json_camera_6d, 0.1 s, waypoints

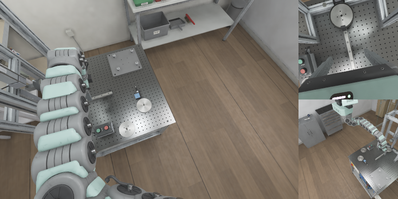R -380 -54 749, -20 44 88, -34 -87 35, 110. Base. Camera 1660, 0 -37 -93
{"arm": {"position": [-0.380, -0.054, 0.749], "rotation": [-0.916, 0.230, -0.328, -0.345, -0.869, 0.354], "gripper": 0.110}, "base": [0.000, 0.000, 0.000]}

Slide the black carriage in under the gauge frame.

{"done": true}
